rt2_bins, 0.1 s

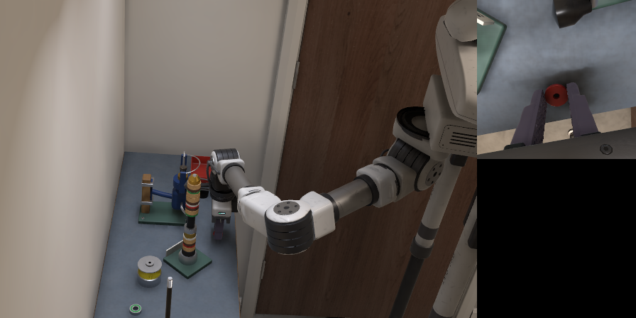R 669 -59 28, -1 0 -100, 18 -98 0, 25. Camera 544 1287 1189, 6 -82 -56, -98 -14 10

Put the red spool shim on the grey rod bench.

0 128 128 123 128 128 128 254
